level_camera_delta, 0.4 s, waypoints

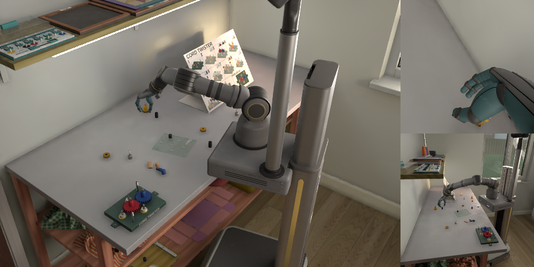R -249 1027 1690, -1 100 0, -96 -1 30, 29, tips 12 19 105, 20 60 105, 5 61 105. Base. Camera 1110, 0 57 82, 100 0 0

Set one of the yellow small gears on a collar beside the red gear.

R490512620499522499501t500499500i500500500m500501500 B500500500
